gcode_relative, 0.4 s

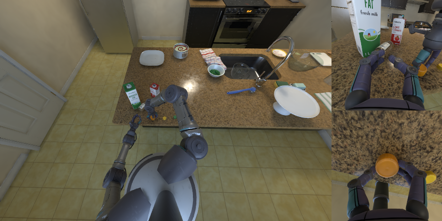R 362 -230 927, 0 0 -100, -36 -93 0, 33, tips 0 -22 95, 8 23 97, -8 22 97. L 420 -149 973, 56 -83 -4, -83 -56 0, 6, tips 0 9 95, 8 -9 100, -8 -9 99. Camera 29 -46 1675, 36 -34 -87, -69 -72 0

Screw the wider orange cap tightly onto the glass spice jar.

T1 G91 G1 X1.6 Y-1.0 Z15.6 A0.4 B-0.3 C-1.0 S38.7
T1 M100 (thumb) 0.0 -4.7 0.3
T1 M100 (index) 0.0 4.0 0.1
T1 M100 (middle) 0.0 4.3 0.2
T2 G91 G1 X-22.8 Y34.9 Z53.7 A-0.2 B-0.2 C0.1 S69.1
T2 M100 (thumb) 0.0 8.8 -1.7
T2 M100 (index) 0.0 -10.9 -1.8
T2 M100 (middle) 0.0 -10.8 -2.3
